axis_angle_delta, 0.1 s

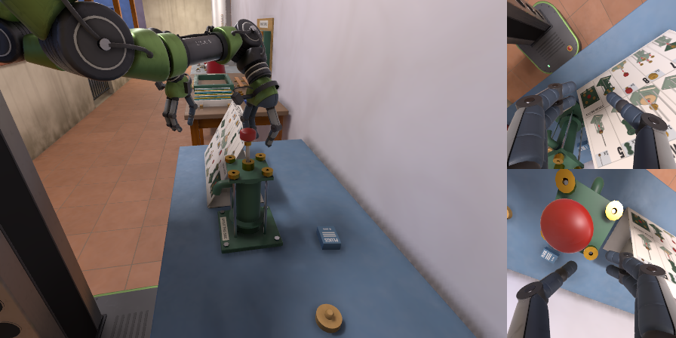R 526 48 996, 0 0 -100, -52 85 0, 41, tips 0 -30 145, 12 28 147, -12 29 147. L 319 250 975, 0 0 -100, 66 75 0, 44, tips 0 31 145, 12 -30 147, -12 -30 146. Base. Camera 378 -580 1259, 18 86 -49, 98 -20 1

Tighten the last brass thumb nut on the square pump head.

right position: -1.9 -1.4 5.9; rotation: -0.01 0.01 1.00 7.7; gripper: 4.1; thumb: 0.0 0.0 0.0; index: 0.0 0.0 0.0; middle: 0.0 0.1 0.0
left position: 0.0 0.0 0.0; gripper: 4.4; thumb: 0.0 -0.1 0.0; index: 0.0 0.0 0.0; middle: 0.0 0.0 0.0
base: 0.0 0.0 0.0
